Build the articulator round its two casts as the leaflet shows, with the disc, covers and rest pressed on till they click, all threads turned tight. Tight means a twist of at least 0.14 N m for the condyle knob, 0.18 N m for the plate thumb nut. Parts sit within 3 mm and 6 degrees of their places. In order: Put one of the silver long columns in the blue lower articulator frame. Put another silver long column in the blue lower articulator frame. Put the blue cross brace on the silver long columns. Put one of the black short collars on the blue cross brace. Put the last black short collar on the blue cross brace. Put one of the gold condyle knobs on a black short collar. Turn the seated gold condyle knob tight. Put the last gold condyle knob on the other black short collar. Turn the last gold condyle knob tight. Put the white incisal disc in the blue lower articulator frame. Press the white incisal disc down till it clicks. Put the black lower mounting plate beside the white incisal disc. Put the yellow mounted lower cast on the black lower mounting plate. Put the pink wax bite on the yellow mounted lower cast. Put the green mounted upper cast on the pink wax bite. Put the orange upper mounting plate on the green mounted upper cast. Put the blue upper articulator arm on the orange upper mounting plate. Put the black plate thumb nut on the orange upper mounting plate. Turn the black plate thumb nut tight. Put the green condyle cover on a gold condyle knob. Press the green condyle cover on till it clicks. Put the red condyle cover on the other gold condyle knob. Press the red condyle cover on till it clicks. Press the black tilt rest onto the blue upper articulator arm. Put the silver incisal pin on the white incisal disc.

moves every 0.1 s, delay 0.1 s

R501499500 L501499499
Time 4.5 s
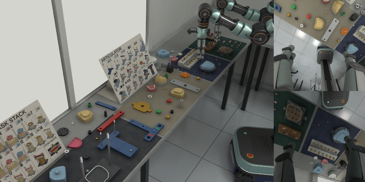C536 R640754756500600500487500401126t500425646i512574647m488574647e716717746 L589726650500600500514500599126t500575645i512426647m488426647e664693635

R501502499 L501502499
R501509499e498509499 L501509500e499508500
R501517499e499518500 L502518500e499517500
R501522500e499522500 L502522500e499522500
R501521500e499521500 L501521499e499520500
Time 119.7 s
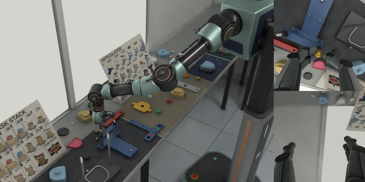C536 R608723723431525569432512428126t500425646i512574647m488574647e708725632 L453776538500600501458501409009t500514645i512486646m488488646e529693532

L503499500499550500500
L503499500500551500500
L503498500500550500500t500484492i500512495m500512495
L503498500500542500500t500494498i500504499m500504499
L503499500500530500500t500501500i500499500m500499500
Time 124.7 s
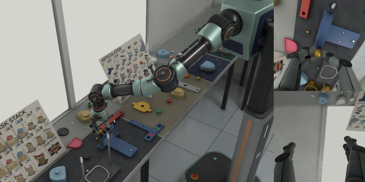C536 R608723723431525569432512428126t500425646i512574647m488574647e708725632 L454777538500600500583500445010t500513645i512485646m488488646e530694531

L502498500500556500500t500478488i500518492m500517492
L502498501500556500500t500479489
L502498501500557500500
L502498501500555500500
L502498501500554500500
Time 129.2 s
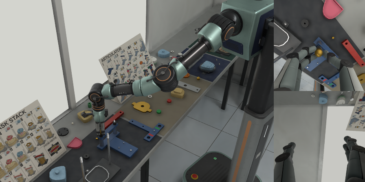C536 R609723723431525569432512428126t500425646i512574647m488574647e707725632 L454777539500600500492500600012t500515645i512485647m488488646e530694532

L502498500500532500500t500484493
L502498500500547500500i500514495m500510496
L503498500500553500500
L503498500500555500500
L502498500500556500500
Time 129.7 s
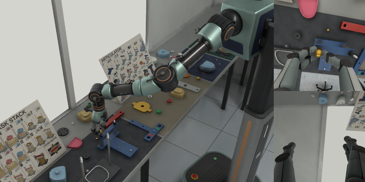C536 R609723723431525569432512428126t500425646i512574647m488574647e708725632 L454777539501600500566500575010t500514645i512485647m488488646e530694531

L502498500501556500500t500483492i500516493m500512495
L503498500501555500500t500481491i500518493m500514494
L503498500501556500500t500479490i500519492m500516493
L502498500500556500500
L502498500500555500500
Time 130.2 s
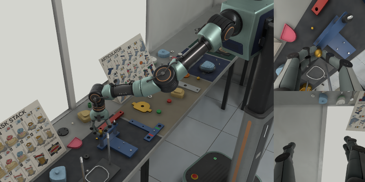C536 R608723723431525569432512428126t500425646i512574647m488574647e708725632 L454777538500600500598500483009t500513645i512486647m488489646e530694531

L502498500500556500500
L502498500501556500500
L502498500500555500500
L502498500500555500500
L503498501500556500500
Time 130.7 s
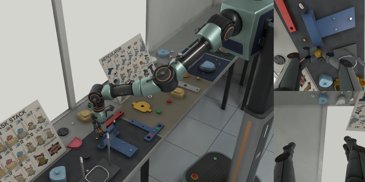C536 R608723723431525569432512428126t500425646i512574647m488574647e708725632 L454777538500600500536500407009t500513645i512486647m488488646e530694531

L503498501500556500500
L502498500500556500500
L502498500500555499500
L503498501499556500500
L503498501500556500500
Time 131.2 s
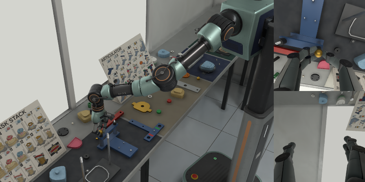C536 R608723723432525569432512428126t500425646i512574647m488574647e708724632 L453777538500600500440500420009t500514645i512486646m488489646e529694532

L503498500500556500500
L503498500500554500500t500484492i500514494m500512495
L503498500500546500500t500494498i500505499m500504499
L503498500500532500500t500501500i500499500m500499500
L502498499499510500500t500502500i500498500m500498500
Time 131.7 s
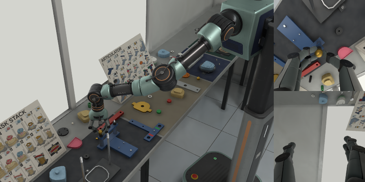C536 R609723723431525569432512428126t500425646i512574647m488574647e708724632 L453777539501600501400501493012t500516646i512486647m488489646e529694533

L502498498499489500500t500502500i500497500m500496500
L502499498500468500500t500503500i500496500m500496500
L502499498500452501500t500505500i500495500m500492500
L502498499500446500500t500505500i500496500
L502498499500445500500t500503500
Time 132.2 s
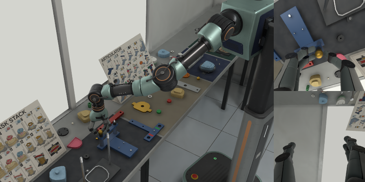C536 R609723723431525569432512428126t500425646i512574647m488574647e708725632 L454777538500600500422501438024t500522646i512480647m488481646e529694532

L502498500500445500500t500501500
L502498500500445500500
L502498500500445500500
L503499500500444500500
L503499500500444500500
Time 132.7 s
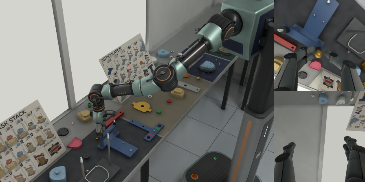C536 R609723723431525569432512428126t500425646i512574647m488574647e707725632 L454777538500600500512500401027t500523646i512479647m488479646e530694531

L503498500500445500500
L502498501500444500500
L502499501500445500500
L502499501500444500500
L502499501500445500500
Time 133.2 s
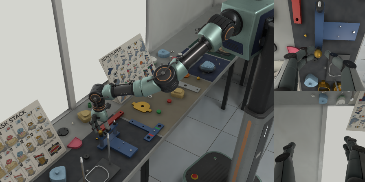C536 R609723723431525569432512428126t500425646i512574647m488574647e707725632 L455777538500600500590500457027t500523646i512479647m488479646e530694531

L502498501500445500500
L502498501500445500500
L501498501500444500500
L501499501500445500500
L501499501500445500500
